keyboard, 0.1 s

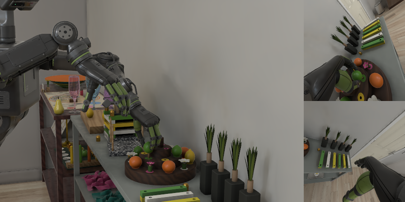R -123 262 1205, 0 100 0, 97 0 -24, 96, tips 15 -12 123, 21 106 124, 4 106 125, -13 107 122, -28 104 102. L -10 463 1550, 13 99 4, -76 8 64, 27, tips 14 -26 124, 24 -68 125, 6 -68 125, -11 -43 56, -22 -41 51. Base. Camera 580, 0 19 98, 100 -1 0

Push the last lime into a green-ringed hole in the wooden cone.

L> f2 x15
